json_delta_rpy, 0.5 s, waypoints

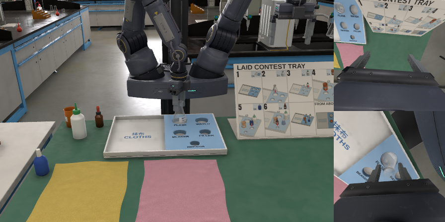R 280 -1 893, 0 0 -100, -87 49 0, 50. L 437 361 1187, 0 0 -100, 0 100 0, 110. Base. Camera 1477 -69 1404, -91 1 -41, 2 100 -2

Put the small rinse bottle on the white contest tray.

{"right": {"position": {"x": 1.8, "y": -11.0, "z": 38.3}, "rotation": {"roll": -0.1, "pitch": 0.0, "yaw": -1.2}, "grip": 0.71}, "left": {"position": {"x": 0.0, "y": -0.1, "z": 0.0}, "rotation": {"roll": 0.1, "pitch": -0.1, "yaw": 0.0}}}
